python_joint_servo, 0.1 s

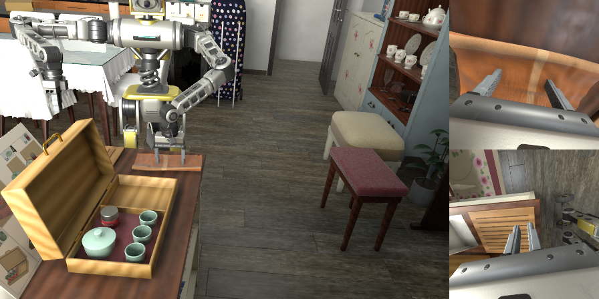R joints 107 81 -117 126 -98 76 -45, 350 -331 182, 10 0 -99, -99 0 -10, 16. L joints 77 24 -111 79 -98 62 -123, 467 118 14, 0 0 -100, -5 -100 0, 90. Torso joints 476. Base. Camera 1645 204 726, -87 10 -48, 8 100 6
right.servo_j([1.868, 1.420, -2.042, 2.198, -1.715, 1.332, -0.780])
right.gripper.move(0.016)
left.servo_j([1.338, 0.416, -1.932, 1.378, -1.715, 1.090, -2.152])
left.gripper.move(0.090)
torso.move(0.476)
base.move(0.000, 0.000, 0.000)

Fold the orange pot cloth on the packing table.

right.servo_j([1.868, 1.416, -2.041, 2.192, -1.712, 1.332, -0.781])
left.servo_j([1.330, 0.404, -1.940, 1.364, -1.720, 1.091, -2.147])
